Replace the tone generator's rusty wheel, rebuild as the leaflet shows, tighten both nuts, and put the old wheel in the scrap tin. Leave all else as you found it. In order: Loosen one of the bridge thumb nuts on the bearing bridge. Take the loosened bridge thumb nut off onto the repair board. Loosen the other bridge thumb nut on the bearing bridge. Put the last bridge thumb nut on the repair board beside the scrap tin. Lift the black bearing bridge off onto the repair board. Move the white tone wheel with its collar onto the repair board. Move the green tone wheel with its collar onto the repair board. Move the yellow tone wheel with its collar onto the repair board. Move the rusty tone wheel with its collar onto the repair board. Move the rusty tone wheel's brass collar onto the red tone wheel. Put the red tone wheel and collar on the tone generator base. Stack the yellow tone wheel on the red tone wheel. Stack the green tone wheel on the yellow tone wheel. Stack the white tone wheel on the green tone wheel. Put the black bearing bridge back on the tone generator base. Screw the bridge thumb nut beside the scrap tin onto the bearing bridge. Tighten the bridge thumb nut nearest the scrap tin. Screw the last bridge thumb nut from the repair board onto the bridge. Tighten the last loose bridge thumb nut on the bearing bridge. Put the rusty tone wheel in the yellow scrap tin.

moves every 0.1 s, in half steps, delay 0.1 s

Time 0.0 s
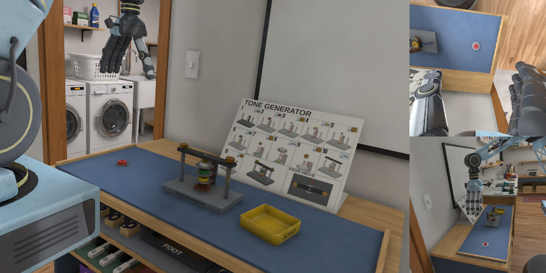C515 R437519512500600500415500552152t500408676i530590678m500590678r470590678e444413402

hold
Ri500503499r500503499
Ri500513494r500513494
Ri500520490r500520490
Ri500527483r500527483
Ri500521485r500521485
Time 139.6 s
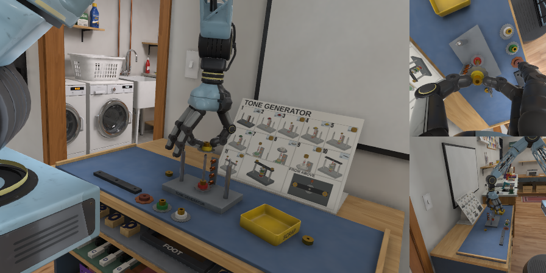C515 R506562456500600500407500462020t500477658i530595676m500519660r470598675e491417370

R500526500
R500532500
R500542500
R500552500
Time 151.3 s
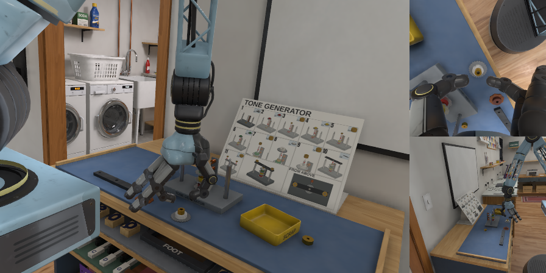C515 R493588423500600500407500463034t500470658i530622659m500528660r470624657e489416368

hold
R500506500
R500516500
R500528500
R500534500
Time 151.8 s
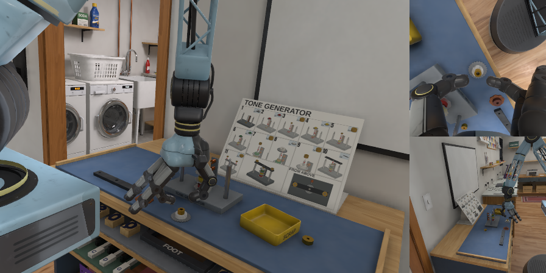C515 R493590423500600500407500463034t500470658i530622659m500528660r470624657e490418371

R500532500
R500524500498500500500t500502500i500502498m500498500
R500514500t500505500m500494500
R500508500t500509500m500491500
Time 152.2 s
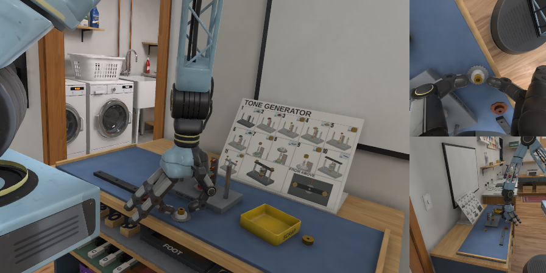C515 R493596422500600499407500463032t500471658i530622659m500527660r470624657e492421377

R500504500t500510500m500493500
R500500500500502500500t500500499m500498498r500499501
R500500500500504500500t500500498i500500499m500496497r500496503
Ri500498502r500494505
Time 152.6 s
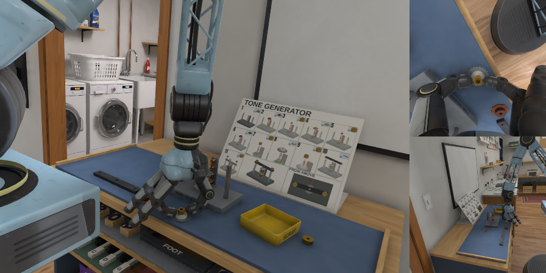C515 R493597423500600500407500464021t500477658i530621660m500521660r470624658e492421378

Rt500502499i500497502m500496499r500493505
Rt500503499i500498502m500495499r500492506
R500498500i500497502m500494499r500492506
R500490500t500504499i500498501m500493498r500492505
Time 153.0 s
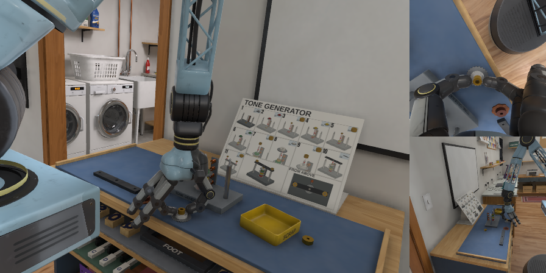C515 R493597423500600500407500464020t500476657i530615665m500520659r470615665e492421378

R500480500t500506498i500497502m500492497r500492505
R500460502i500493505m500491496r500492505
R502440507t500507497i500492505r500492505
R508424518r500492505
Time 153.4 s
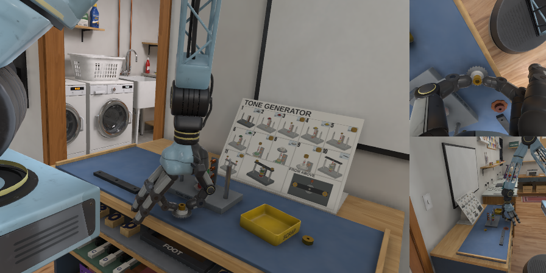C515 R493590423500600499407500464020t500476658i530610669m500519660r470605671e489416370

R511416532500498500500i500496502r500493504e478474441
R517418548t500506497i500495503e484482455
R522426559500498502500e491492477
R527438573i500495502
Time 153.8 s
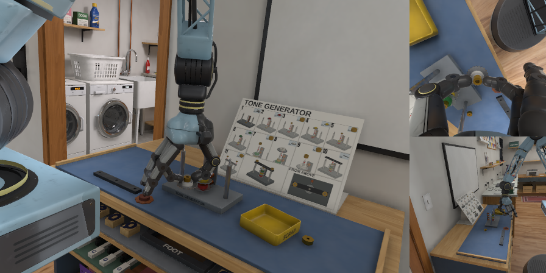C515 R496573431501600500407501463020t500476658i530602673m500520660r470597676e484412361

R530448578
R531456576500498500500
R526462568i500496502r500499500
R521472557
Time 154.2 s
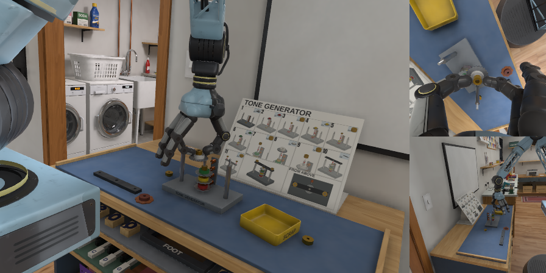C515 R503562447500600499408500462020t500476658i530598675m500519660r470597676e487414364

R516482543
R511500530r500499500
R508514518
R503516511
